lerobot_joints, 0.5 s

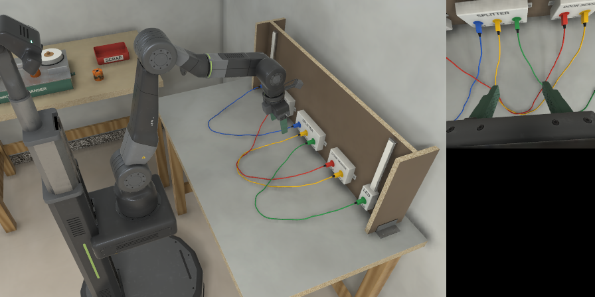R joints -2 25 77 0 64 3, 594 -44 1028, 24 0 -97, 0 -100 0, 70. Torso joints 378. Base. Camera 9 -954 1902, 28 68 -68, 93 -38 0
{"j1.pos": -2.5, "j2.pos": 25.0, "j3.pos": 77.1, "j4.pos": -0.5, "j5.pos": 64.2, "j6.pos": 2.9, "grip.pos": 63, "t1.pos": 377.9, "forward.pos": 0.0, "left.pos": 0.0, "turn_left.pos": 0.0}

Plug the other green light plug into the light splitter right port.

{"done": true}
